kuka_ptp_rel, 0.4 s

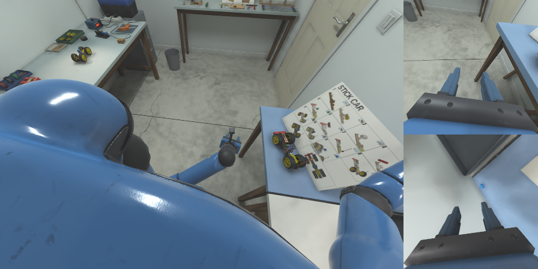R joints 28 52 76 -32 -107 -37, 595 -613 1015, 0 -57 -82, 10 82 -57, 48. L joints -36 -10 121 -36 -70 -137, 490 75 819, 80 11 -58, 14 -99 0, 49. Torso joints 567. Base. Camera 88 35 1477, 43 26 -86, 52 -86 0

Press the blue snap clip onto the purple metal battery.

R: PTP_REL {A1 8.97, A2 -1.93, A3 -6.72, A4 15.12, A5 8.47, A6 34.32}
L: PTP_REL {A1 0.11, A2 0.02, A3 -0.05, A4 0.10, A5 0.07, A6 -0.06}
